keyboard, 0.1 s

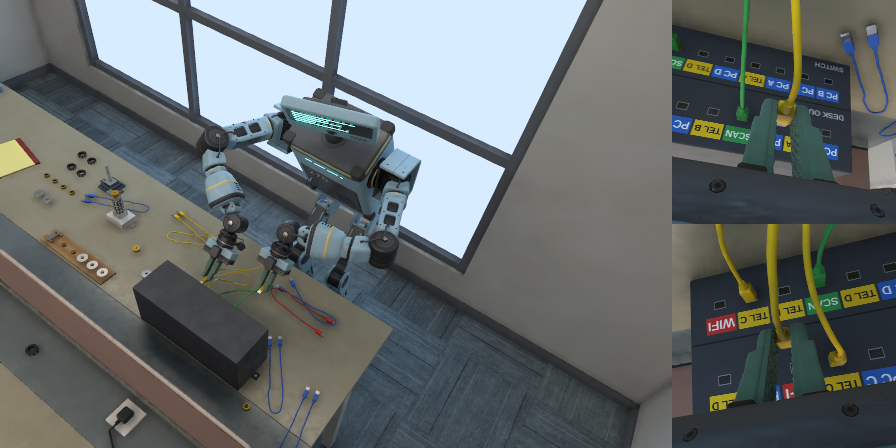R -271 1444 1065, -40 70 -59, 83 1 -55, 13. L -70 1388 997, -33 81 -49, 83 0 -56, 13. Base. Camera 1568, 9 72 68, 99 -12 0

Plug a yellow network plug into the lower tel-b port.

R> a1 f16 x13 L> x13
